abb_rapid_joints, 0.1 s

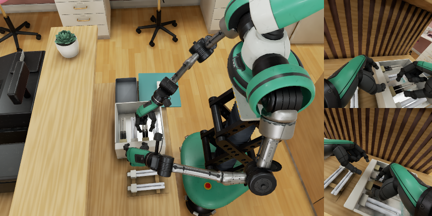R joints 31 15 -56 101 12 -64 67, 452 104 127, -1 43 -90, 100 6 1, 16, tips 15 25 124, 15 69 126, 7 43 74, -10 41 66, -21 39 59. L joints 3 33 -6 101 68 -48 20, 493 181 136, 5 -75 -66, -100 -6 -1, 32, tips 15 -14 124, 15 -79 126, 6 -44 74, -10 -40 66, -22 -39 60. Torso joints 342. Base. Camera 426 716 1134, -4 -58 -81, -100 4 2
T_ROB_R: MoveAbsJ [30.5,14.8,-56.0,101.4,11.7,-64.2,67.2], vmax, fine, tool0;
T_ROB_R: g_MoveTo 16.1;
T_ROB_R: Set_thumb [14.9,24.9,124.1];
T_ROB_R: Set_index [15.3,68.7,125.6];
T_ROB_R: Set_middle [6.6,43.4,73.9];
T_ROB_R: Set_ring [-9.9,40.5,65.8];
T_ROB_R: Set_little [-21.3,38.9,59.4];
T_ROB_L: MoveAbsJ [2.9,33.4,-6.3,101.2,68.5,-47.8,19.7], vmax, fine, tool0;
T_ROB_L: g_MoveTo 31.9;
T_ROB_L: Set_thumb [14.8,-14.4,124.3];
T_ROB_L: Set_index [15.1,-79.1,125.5];
T_ROB_L: Set_middle [6.4,-43.6,74.0];
T_ROB_L: Set_ring [-9.9,-40.1,65.8];
T_ROB_L: Set_little [-21.6,-39.0,59.6];
Set_torso [342.2];
Set_base [0.0,0.0,0.0];

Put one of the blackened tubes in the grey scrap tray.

T_ROB_R: MoveAbsJ [30.0,14.7,-56.2,100.8,11.1,-63.3,67.4], vmax, fine, tool0;
T_ROB_R: g_MoveTo 16.2;
T_ROB_R: Set_thumb [14.9,24.8,124.1];
T_ROB_R: Set_index [15.2,68.8,125.6];
T_ROB_R: Set_middle [6.5,43.5,74.0];
T_ROB_R: Set_ring [-9.9,40.2,65.1];
T_ROB_R: Set_little [-21.1,38.8,59.3];
T_ROB_L: MoveAbsJ [3.0,33.4,-6.2,101.1,68.6,-47.8,19.6], vmax, fine, tool0;
T_ROB_L: g_MoveTo 31.8;
T_ROB_L: Set_thumb [14.6,-14.2,124.3];
T_ROB_L: Set_index [15.1,-79.3,125.6];
T_ROB_L: Set_middle [6.4,-43.6,74.1];
T_ROB_L: Set_ring [-9.9,-40.1,65.9];
T_ROB_L: Set_little [-21.4,-39.0,59.7];
